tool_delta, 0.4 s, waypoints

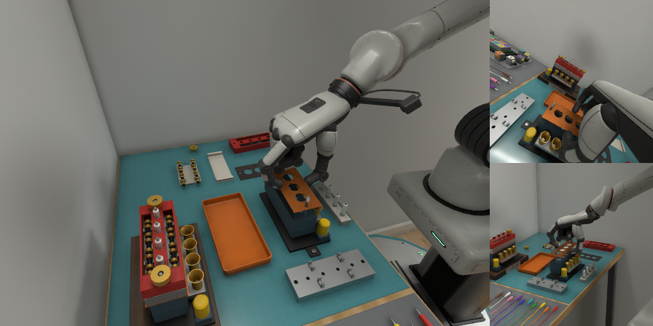R 100 369 422, -12 98 -15, -94 -16 -31, 30, tips 23 32 157, 24 102 158, 9 64 90, -15 61 80, -32 60 73. Base. Camera 462, 1 59 81, 100 -1 0

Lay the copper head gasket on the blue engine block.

R499498510502497501486t501513497i502487495m500500501r500500500l501499501 B500500500
